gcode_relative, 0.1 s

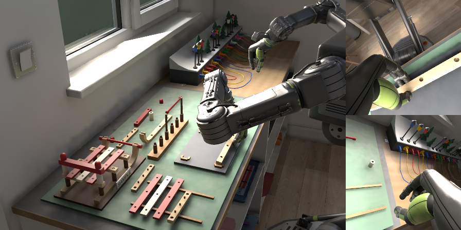R 442 -187 185, 0 0 -100, 91 -41 0, 7, tips 15 31 124, 15 62 125, 6 44 74, -10 40 66, -22 39 60. L 341 176 47, 16 8 -98, 94 28 18, 13, tips 14 -32 124, 24 -59 125, 7 -60 125, -10 -43 56, -22 -42 51. Base. Camera -234 1235 763, 55 -70 -46, -79 -61 -2

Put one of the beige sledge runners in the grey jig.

T1 G91 G1 X0.0 Y0.0 Z0.0 A0.0 B0.0 C0.0 S7.3
T2 G91 G1 X-0.4 Y0.2 Z-1.8 A0.2 B0.2 C0.0 S0.0
